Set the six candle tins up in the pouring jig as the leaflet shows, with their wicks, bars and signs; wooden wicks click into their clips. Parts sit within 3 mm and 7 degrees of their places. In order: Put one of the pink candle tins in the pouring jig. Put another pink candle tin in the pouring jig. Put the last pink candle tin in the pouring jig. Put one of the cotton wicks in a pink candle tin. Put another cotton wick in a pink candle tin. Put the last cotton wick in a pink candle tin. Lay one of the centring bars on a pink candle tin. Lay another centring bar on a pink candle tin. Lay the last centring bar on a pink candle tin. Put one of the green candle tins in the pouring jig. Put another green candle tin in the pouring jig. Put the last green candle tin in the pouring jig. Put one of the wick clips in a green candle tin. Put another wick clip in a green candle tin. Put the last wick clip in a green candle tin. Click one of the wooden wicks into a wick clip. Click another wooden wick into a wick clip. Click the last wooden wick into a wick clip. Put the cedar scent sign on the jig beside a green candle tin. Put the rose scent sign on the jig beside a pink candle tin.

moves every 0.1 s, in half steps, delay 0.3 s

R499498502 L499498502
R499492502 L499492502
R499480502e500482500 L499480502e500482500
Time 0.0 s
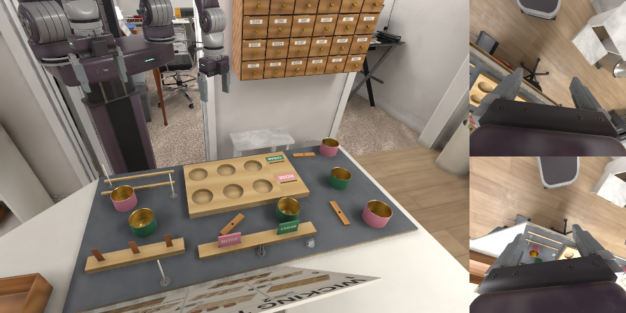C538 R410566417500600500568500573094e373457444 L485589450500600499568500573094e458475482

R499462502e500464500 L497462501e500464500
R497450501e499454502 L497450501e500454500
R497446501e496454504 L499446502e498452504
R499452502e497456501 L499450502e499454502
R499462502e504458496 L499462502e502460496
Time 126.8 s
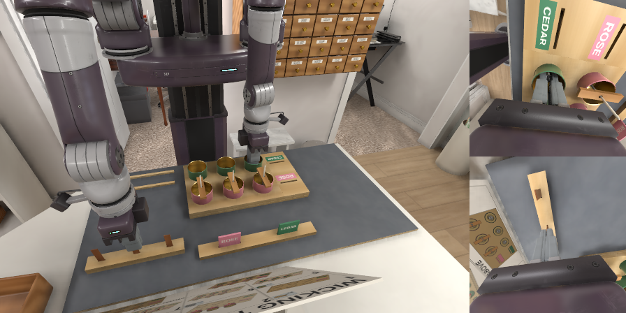C538 R450614321500600501476499597000e443493349 L515619391499600500524500403009e516493402

R508444511 L506440501
R518442527 L514436503
R534446553 L535444502
R548452569 L556452499
R556454580 L578456497
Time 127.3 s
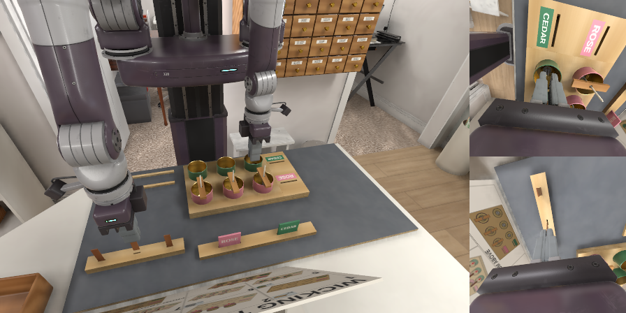C538 R451605322500600500477500597000e443487351 L516610391499600499524499403009e517485402

R559454584 L588458495
R558452585 L589460496
R559452588 L586462499
R557454587 L567470500
R559458588 L546480503
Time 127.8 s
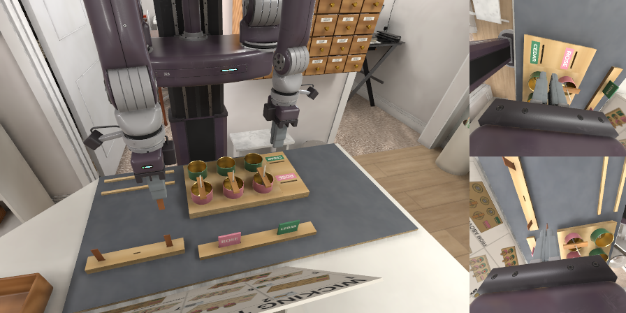C538 R462594338500600499477501597000e452472363 L531598390499600499524500403009e529472402

R559472591e520478539 L523490503e529488474
R561492592 L507498504e518498478
R560518589 Le506502488
R559538588
R556548584
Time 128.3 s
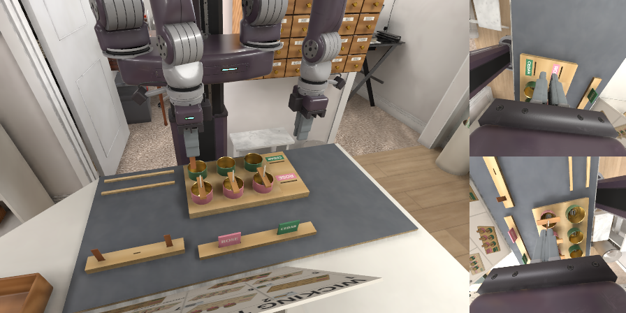C538 R479583363500600499477501597000e462461380 L547591389499600500524500403009e541465401

R553550581 L499498502
R539552565 L499498502
R527554548
R514552525
R504544509
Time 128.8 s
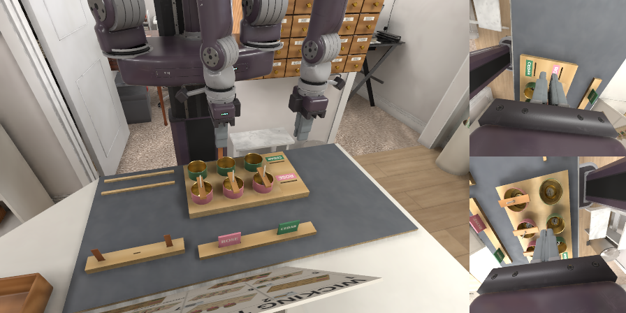C538 R493594384499600500477500597000e479467390 L547591389500600500524500403009e542465399

R499526502
R496510503
hold
hold
L497498501500502500500
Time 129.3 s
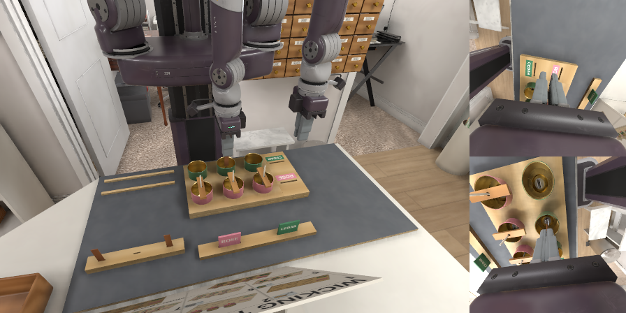C538 R496605389500600500477500597000e487478392 L547591389500600500524500403009e542465399

L497498501
R498498499
R496498498
hold
hold
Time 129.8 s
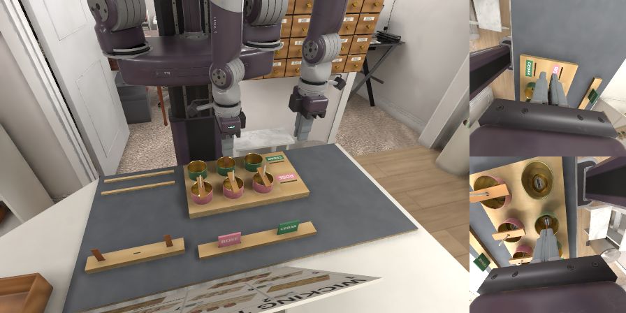C538 R496605389500600500477500597000e488478392 L547591389500600500523500403009e542465399

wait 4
R495508502
R492516503500502500500
R493512501
hold
hold
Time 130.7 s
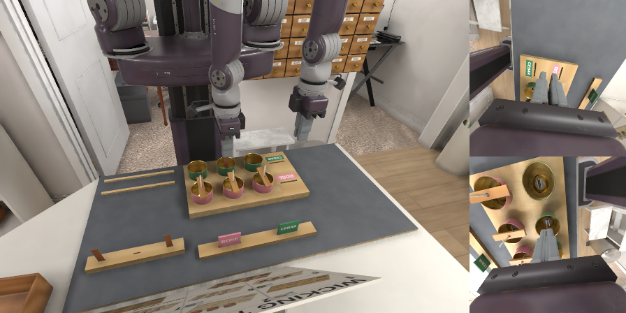C538 R496606388500600500477500597000e488479392 L547591389500600500523500403009e542465399

R496498503
R496500503
R498504504
R498508504
R499508502
R497508501
R497506501
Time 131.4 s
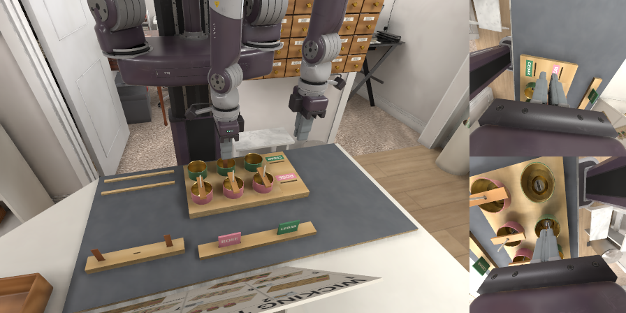C538 R495607388500600500477500597000e488481391 L547591389500600500523500403009e542465399

hold
hold
hold
hold
hold
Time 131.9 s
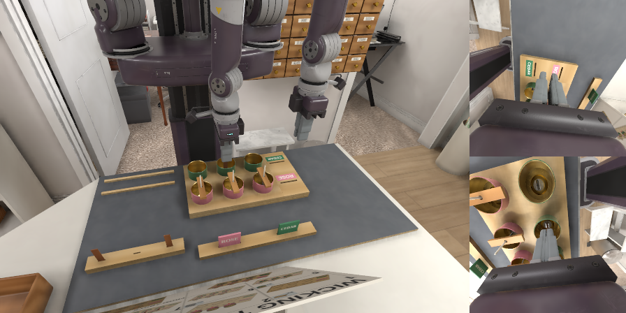C538 R495609388500600500477500597000e489483391 L547591389500600500523500403009e542465399

R496498503
hold
R498498504
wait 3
R497504501
R497510501
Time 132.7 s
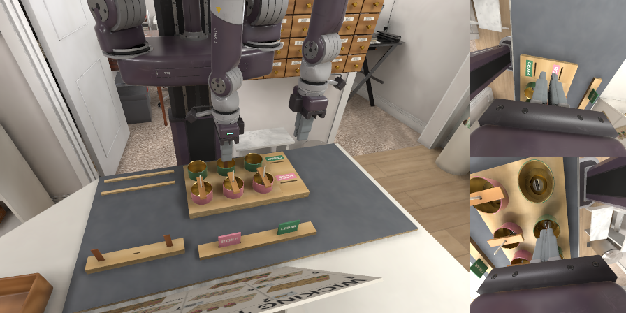C538 R495609389500600500477500597000e489483391 L547591389500600500523500403009e542465399

R497512501
R496512503
R496512503
hold
hold
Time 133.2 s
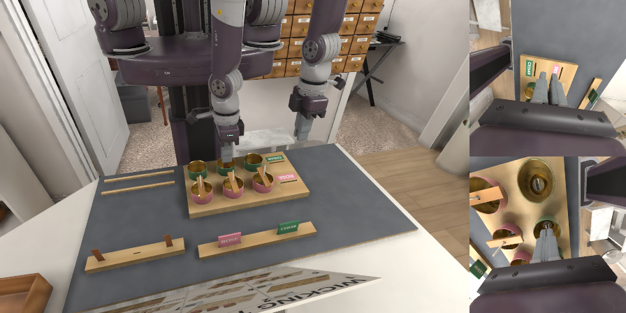C538 R495610389500600500477500597000e490484390 L547591389500600500523500403009e542465399

R495498502
R495486502
R496486503
R497490501
hold
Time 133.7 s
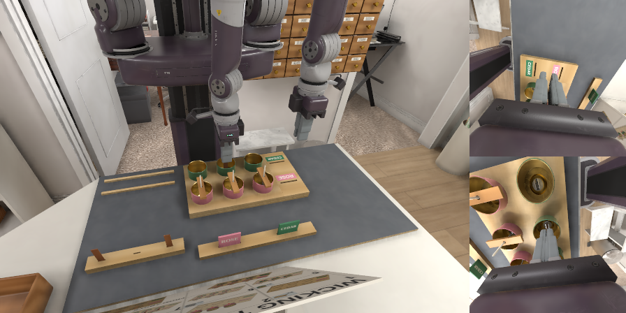C538 R495610389500600500477500597000e490484391 L547591389499600500523500403009e542465399

hold
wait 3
R499506502
R502512501
hold
R497502501
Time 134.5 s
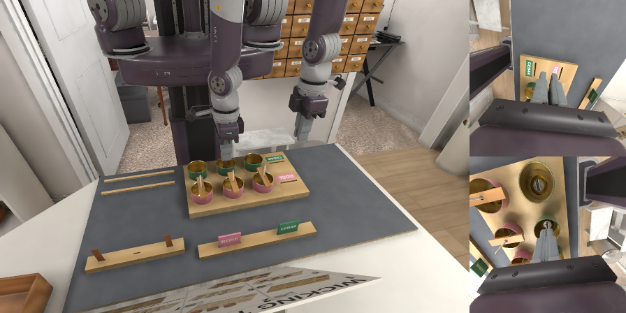C538 R495609389500600500477500597000e489482391 L547591389500600500523500403009e542465399

hold
hold
R496500503499500497515
hold
R499498502500500500500
hold
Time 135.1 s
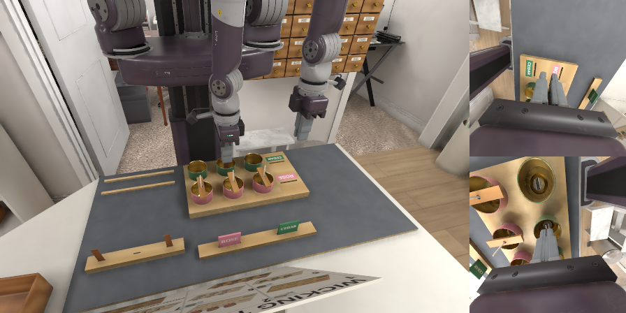C538 R495610388500600500477500597000e490484390 L547591389499600500523500403009e542465399

hold
hold
R497478501
R496456500e473460513 L496498500500500500509e501500498
R487448495 L480498487
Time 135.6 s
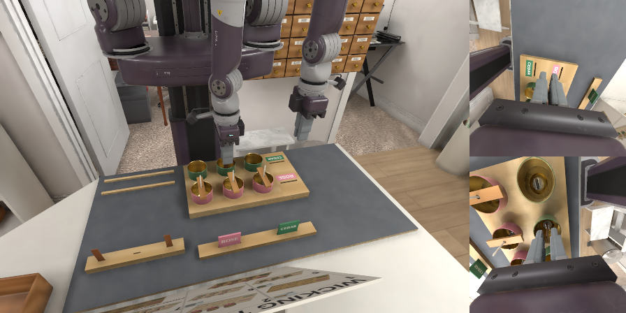C538 R495610389500600500477500597015e490484391 L547591389500600500523500403009e542465399

R471454487 L459500475
R446468473e455470479 L439502453
R427482458e438482467 L422502438e439504444
R412488448e424488459 L412500431
R403488444e417488456 L407500426e456502471
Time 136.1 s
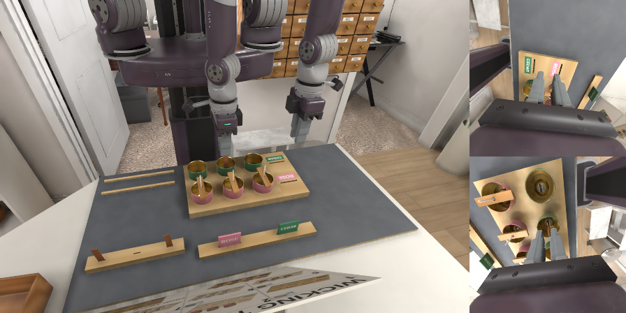C538 R493601387501600500477501597015e483475391 L543592387499600500523500403018e539465397

R399488442 L407500426
R401486443 L406500425
R402484441499498502500 L407502428498500499500
R400484440 L407506428
R401484439 L407510431
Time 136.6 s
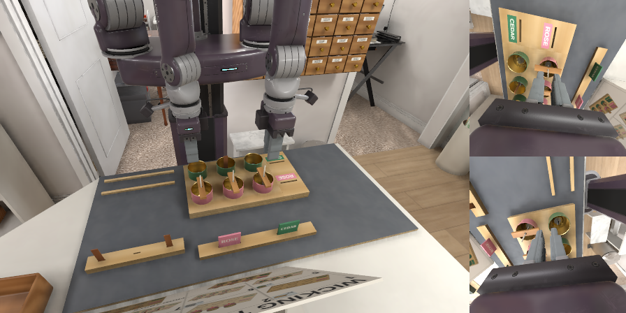C538 R471598374501600500477500597015e466471379 L522593369499600500523500403018e522467385

R405484440 L411516432
R425488453 L431514447
R446490466 L450510461
R458490472 L463508472
R462490474 L466508474
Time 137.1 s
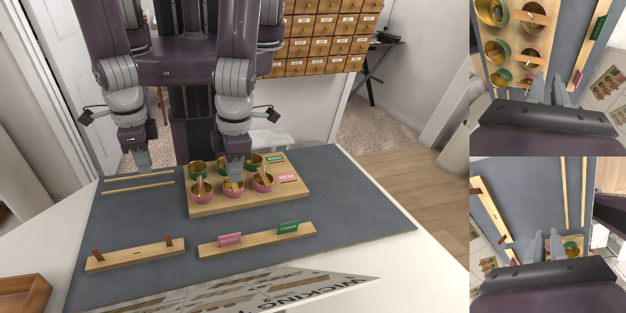C538 R446595359502600500476500597015e443468366 L498595351500600500523500403018e505475380

R463492477 L466508474
R463494479 L466508474
R466494478 L465508476
R468492479e471498499 L467506477
R468490479 L470506476
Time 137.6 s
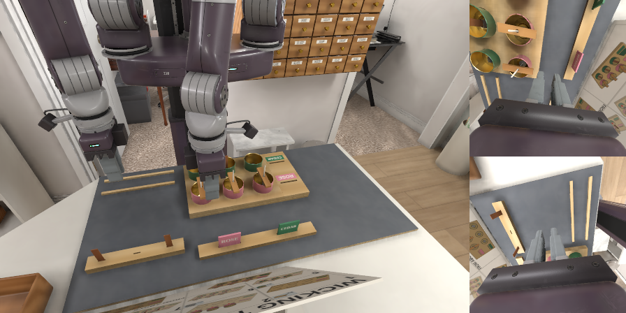C538 R434594352501600500477500597015e432467361 L487598342500600500523500403018e498482378

R469490482 L469510477500500500500
R464486477 L452506462
R461494480 L436516450
R471496486 L434516449
R489498495 L450514461
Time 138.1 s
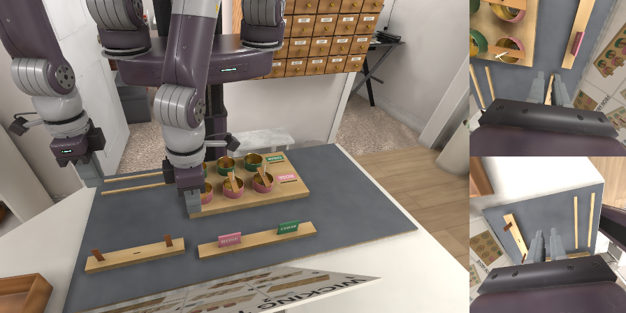C538 R425592346501600500477500597015e424467361 L478600335500600500523500403018e494489376

L474506480
L493500496
hold
hold
hold
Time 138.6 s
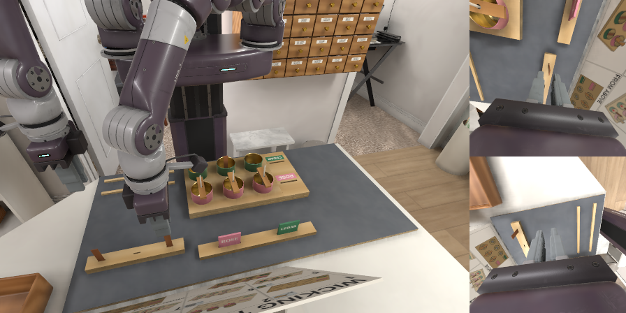C538 R419592343501600500477500597015e420467361 L464604324500600501523501403018e487503373

hold
R502498501 L502500501
R505498503 L504500500
R505498503
hold
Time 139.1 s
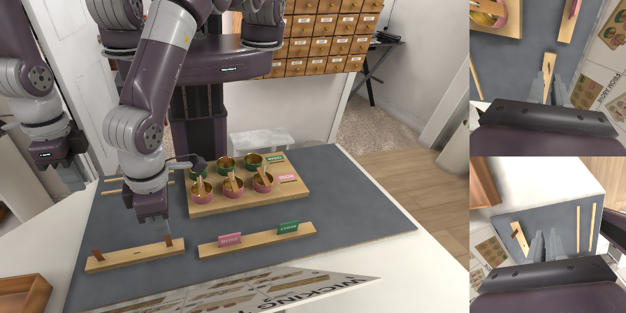C538 R419592343501600500477500597015e420467361 L464604324500600500523500403018e487503374

hold
hold
hold
hold
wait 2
L502496505
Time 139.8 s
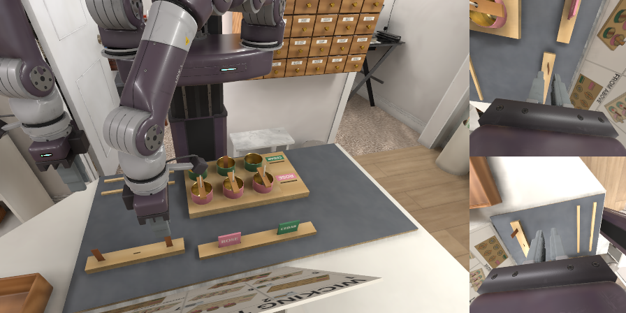C538 R419592343500600500477500597015e421467361 L464604324500600500523500403018e487504373

hold
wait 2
L502518501500496500500
L502536501
L504542502500496500500
L502532501
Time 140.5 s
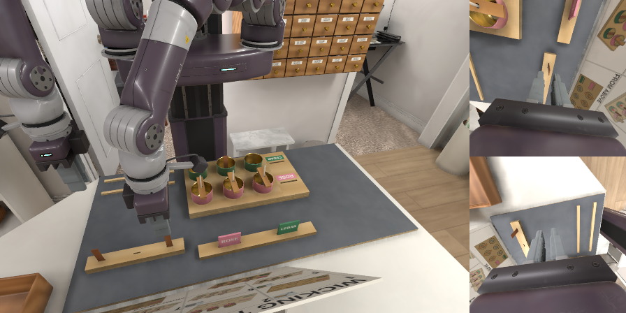C538 R419592343500600500477500597015e421467361 L464604324500600500523500403018e487503373

L501520503
L501506503
hold
L503498504498500499481
hold
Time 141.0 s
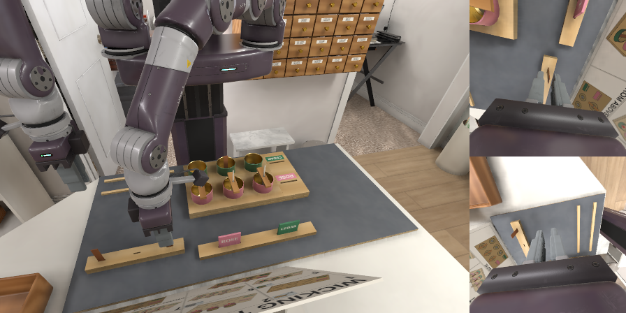C538 R419592343500600500477500597015e421467361 L464613324500600500526500403018e487511373

hold
hold
hold
hold
R510506485500500500504 L501474503
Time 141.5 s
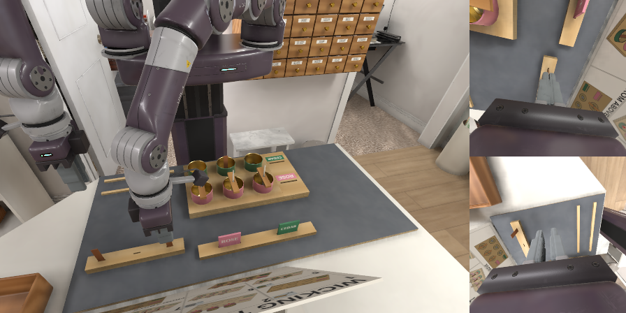C538 R419592343500600500477500597015e421467361 L464613324500600500526500403000e487511373

R520516465 L503452504
R532528442 L510440512
R539536428 L522444527
R544540422 L537448550502502501500
R543538423 L552450569
